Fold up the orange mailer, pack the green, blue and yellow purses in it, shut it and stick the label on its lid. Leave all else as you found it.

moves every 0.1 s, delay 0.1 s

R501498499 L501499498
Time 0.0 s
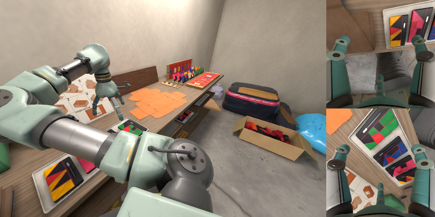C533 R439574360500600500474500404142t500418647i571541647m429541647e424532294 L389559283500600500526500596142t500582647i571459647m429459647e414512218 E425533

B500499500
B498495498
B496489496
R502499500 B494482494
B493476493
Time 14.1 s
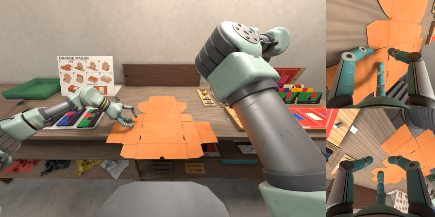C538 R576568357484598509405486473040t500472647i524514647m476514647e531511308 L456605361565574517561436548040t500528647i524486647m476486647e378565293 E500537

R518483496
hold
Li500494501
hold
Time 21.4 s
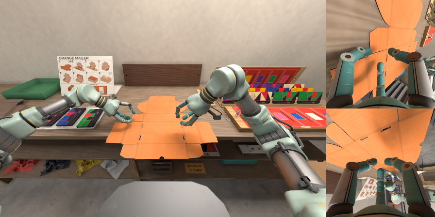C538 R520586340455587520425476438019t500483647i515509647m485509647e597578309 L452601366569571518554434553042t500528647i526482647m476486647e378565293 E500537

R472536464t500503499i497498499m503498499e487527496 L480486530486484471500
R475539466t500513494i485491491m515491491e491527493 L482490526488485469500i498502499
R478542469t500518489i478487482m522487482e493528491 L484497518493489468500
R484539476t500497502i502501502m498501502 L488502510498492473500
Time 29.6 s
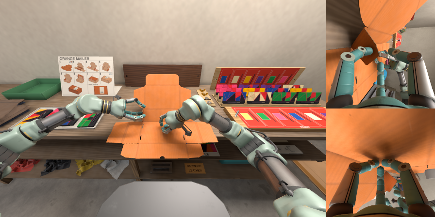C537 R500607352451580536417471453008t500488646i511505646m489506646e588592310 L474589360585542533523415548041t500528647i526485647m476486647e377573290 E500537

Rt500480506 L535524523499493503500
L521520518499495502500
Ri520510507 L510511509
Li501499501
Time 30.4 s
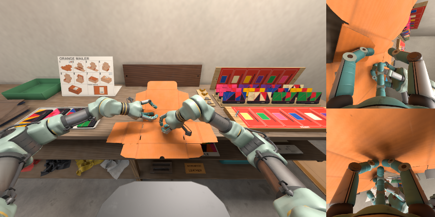C537 R500607352451580536417471453009t500488646i511506646m489506646e588592309 L486595366579546541521417551038t500528647i523487647m476486647e385573299 E500537

L467470474i502498500
L462474476i501499500
Rt500482506 L463478479
Rt500483506i521510506 L474486486
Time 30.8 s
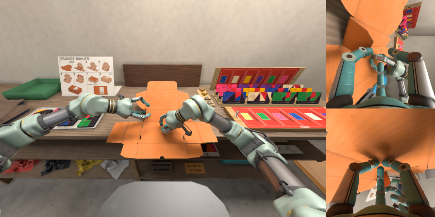C537 R500607352451580536417471453009t500488646i511507647m489506646e588592309 L476586358579545541521417551040t500528647i524486647m476486647e376568290 E500537

hold
Ri521509506
L501499500500500500500
Rt500483506
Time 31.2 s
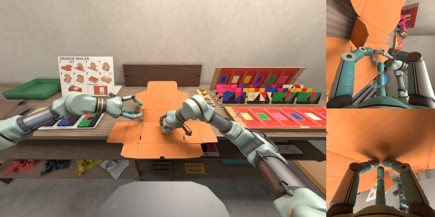C537 R500607352452580536417471453009t500488646i511508647m489506646e588592310 L470582355579545541521417551040t500528647i524486647m476486647e371566285 E500537

R500513498
Ri521508506 L500500500t500501500i501500500m498499500
R501506498498499498500i522507506 L493501492507506501500t500504500i503498500m496498500
R502496498498498498500 L484503481516514504500
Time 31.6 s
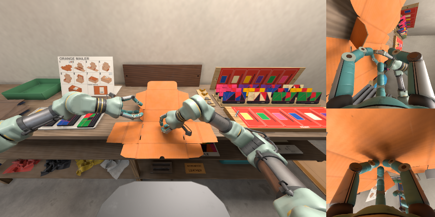C537 R500607352452580536417471453009t500488646i511508647m489506646e588592309 L470582355579545541521417551041t500529647i525486647m475486647e371566285 E500537

R503492500498489496500t500484505 L475505471525521505500
R504493501498477493500 L472505465529524506500
R505496502498465491500t500494501i513502502 L471505463530525506500
R505497502498459490500t500503499i508499501 L471505463531526507500
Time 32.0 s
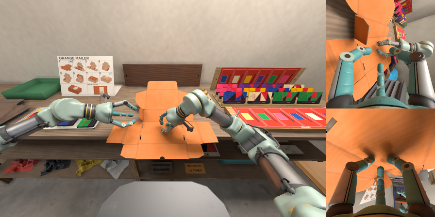C538 R501605352451583528423474442027t500474651i522514651m489506646e588588310 L462584345585540534534409522048t500532647i527484647m472484647e366568275 E500537

R505498503498457489500t500511497i504496500 L472506462531526507500
R504498504498457489500t500512496i501494499 L472508462532525506500
R503498504498458489500t500509497i497493498 L475514459533522503500
R503497504499459490500i495494497 L477522456533520500500
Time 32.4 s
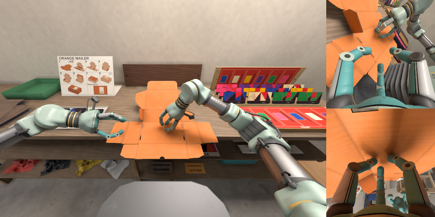C538 R502605352455589503455480413021t500484648i524511651m489506646e586577315 L452586333590537523541411480048t500532647i527484647m472484647e361570262 E500537

R502500503499467492500i492496497 L480528452534518498500
R502506501500479496500i490498498 L481530451534517497500
R501513499i492499498 L487535458530513497500
R502517499i494500499 L497544471521509498500
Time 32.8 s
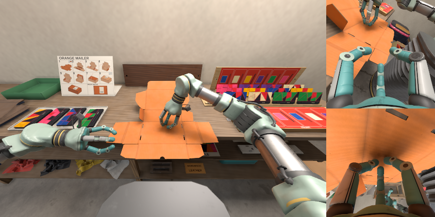C538 R503606353465593487486481403013t500486647i516506648m489506646e579567319 L446595317595528516532425442048t500532647i527484647m472484647e357568248 E500537

R501515499i497500499 L515542484511505499500e504520505
R501513499 L534529494
L549512499
L557501500
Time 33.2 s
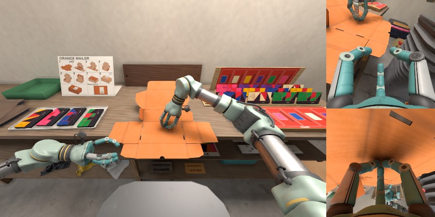C537 R503607354464593488487483402007t500490645i509508645m489506646e579568319 L451607312596524514527434430048t500532647i527484647m472484647e357572247 E500537

Rt500496503i503498501 L560498500
R501511496t500494504i504498502 L560497500
Ri505498502 L550488502495498500500
Rt500493504 L533472507485496501500
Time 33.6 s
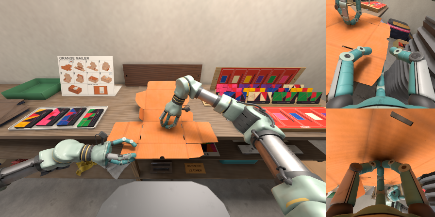C537 R503607354464593489487483402006t500491645i508508645m489506646e579568319 L470607313596524514527434430048t500532647i527484647m472484647e361581256 E500537

Rt500492504i506497502 L515461514476493501500
Rt500491505i507497503 L505458523470492502500e502467528
L502465529468490502500m505503499
Rt500490505i508497503 L502473534468490503500m508505498
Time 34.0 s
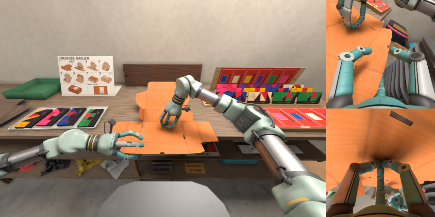C537 R503607354464593489487483402006t500490645i508507645m489506646e579568320 L475597317595529513532419451054t500532647i527484647m465480648e363577266 E500537

Rt500490505i509498503 L504483535469489505500m512506498
Ri510498503 L505490534469489507500m513506497
Rt500489505 L506496530470488509500m514508497
Ri510499503 L506501528470487510500m513507497
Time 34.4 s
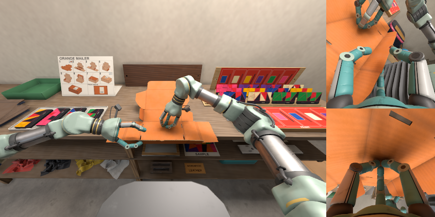C537 R503607354464593489487483402006t500490645i509506646m489506646e579568319 L476592328591539512541410486052t500532647i527484647m468481647e367569276 E500537

Rt500488505i511499503 L506505525471487511500m512507497
L507507523471486511500
Rt500487506 L508509521472485510500m509505498
Ri511500504 L510511518472483509500
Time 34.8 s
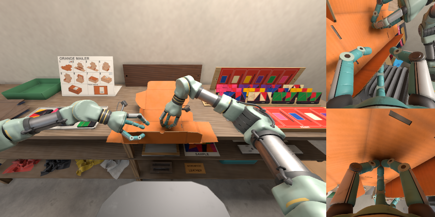C537 R503607354464593489487483402007t500489645i510505646m489506646e579568320 L477594335584553509551416521046t500532647i527484647m475485645e372563286 E500537

Rt500487506i511500504 L510513515472482508500m505504499
Rt500486506i512501504 L511514512472481508500m503503500
L511514511473480507500m502502500e519489521
Rt500486506 L511515509474479506500m501500501e516490518
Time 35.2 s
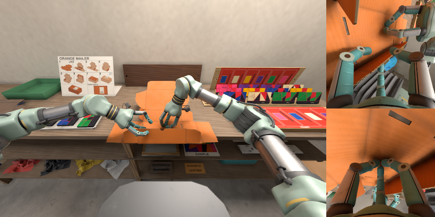C537 R503607354464593489487483402007t500489646i510505646m489506646e579568320 L480598340577563507550433555044t500532647i527484647m476487645e378558293 E500537

Rt500485505i512502504 L509516506479482504500e514495514
L506518503486488502500m501499501e509500509
Ri512503504 L503517500m500499500e503505503
Rt500485506 Lm500498500e502505502
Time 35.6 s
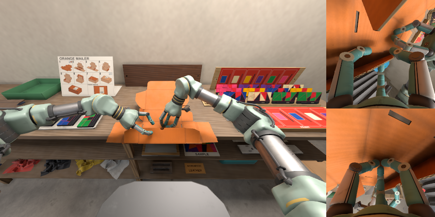C537 R503607354464593488487483402008t500488646i511504646m489506646e579568320 L482603342573568506541449576046t500532647i527484647m474487647e382555298 E500537

Rt500485506i512504505
Ri512505505 Lm503497500
Li503498500m503497500
Ri512506505 Li504497500m504496500
R501509499t500480506i517509505m496503501
